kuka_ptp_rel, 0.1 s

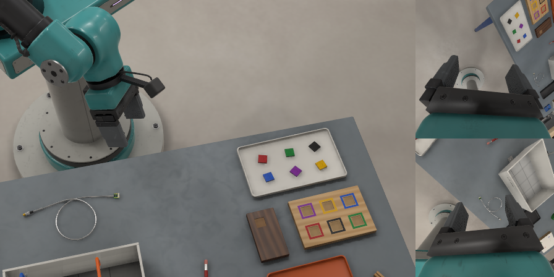R joints -2 22 101 141 -36 -7, 626 -228 1063, 44 -6 -90, 46 -84 28, 75. L joints -6 16 114 -30 29 -139, 602 284 1077, 42 -11 -90, 21 -95 22, 94. Camera 1207 -589 2094, -38 37 -85, 69 73 1

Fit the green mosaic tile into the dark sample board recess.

R: PTP_REL {A1 -1.86, A2 2.35, A3 -1.95, A4 -1.84, A5 -1.06, A6 6.75}
R: GRIP(69.7)
L: PTP_REL {A1 0.03, A2 0.02, A3 -0.03, A4 0.03, A5 0.00, A6 -0.05}
